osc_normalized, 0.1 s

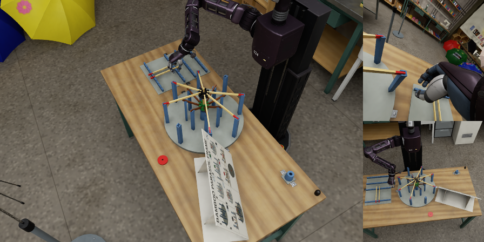R 476 -253 195, 4 7 -100, 91 -41 1, 15, tips 13 25 105, 20 53 106, 5 53 105, -8 34 55, -18 33 50. Base. Camera 1003 772 1310, -27 -52 -81, -85 53 -6

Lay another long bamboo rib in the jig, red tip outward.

[-0.009, -0.080, -0.042, 0.011, -0.014, -0.113, 0.61, 0.000, 0.000, 0.000, 0.000, 0.000, 0.000, 0.000, 0.000, 0.000, 0.000, 0.000, 0.000, 0.000, 0.000, 0.000, 0.000, 0.000, 0.000]
